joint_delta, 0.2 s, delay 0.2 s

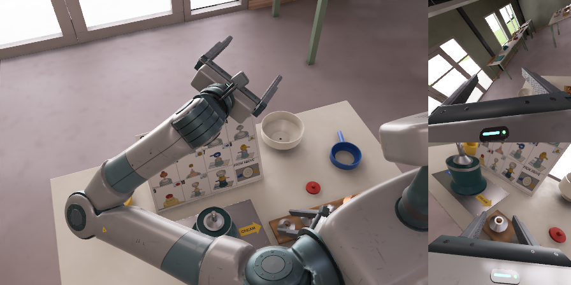R joints 22 41 -91 119 -30 -57 -103, 410 -71 855, 68 40 -62, 50 -86 0, 74. L joints 69 35 -26 144 -115 78 16, 507 53 1521, 61 -77 -21, -76 -49 -41, 128. Torso joints 917. Camera -117 435 2130, 58 -26 -77, -43 -90 -2

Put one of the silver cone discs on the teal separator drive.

R490491502467483520515500
